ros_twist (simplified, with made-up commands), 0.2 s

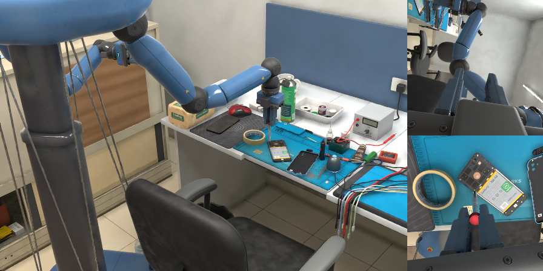R 390 -627 876, 0 0 -100, -46 -89 0, 16. L 473 -112 1097, -35 -94 -1, -1 0 100, 35. Base. Camera -1325 -737 1774, 85 19 -49, 19 -98 -4

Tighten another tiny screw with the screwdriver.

right_twist: {linear: {x: 0.000, y: -0.002, z: 0.034}, angular: {x: -0.01, y: 0.00, z: 0.43}}
right_gripper: {position: 0.000}
left_twist: {linear: {x: 0.000, y: 0.000, z: 0.000}, angular: {x: 0.00, y: 0.00, z: 0.00}}
left_gripper: {position: 0.035}
cmd_vel: {linear: {x: 0.000, y: 0.000}, angular: {z: 0.00}}
